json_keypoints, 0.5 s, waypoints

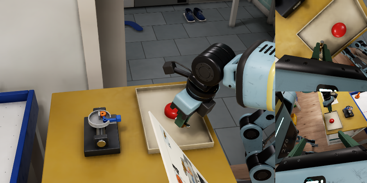R 381 -38 1194, -16 74 -65, 97 23 2, 110. L 412 390 917, 25 -21 -95, -64 -77 1, 11. Base. Camera 451 1025 1488, 9 -79 -61, -99 -10 -1
{"right": {"points": [400.9, -127.1, 1272.9, 318.0, -53.6, 1193.2, 444.4, -23.3, 1195.8]}, "left": {"points": [382.5, 415.0, 1030.2, 402.0, 377.7, 916.8, 421.9, 401.6, 916.6]}, "base": [0.0, 0.0, 0.000]}

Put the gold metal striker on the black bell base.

{"right": {"points": [401.7, -127.3, 1272.6, 318.8, -53.8, 1192.9, 445.2, -23.5, 1195.4]}, "left": {"points": [571.8, 439.6, 1091.4, 570.8, 398.3, 977.8, 597.5, 408.0, 977.6]}, "base": [0.1, 0.0, 0.000]}
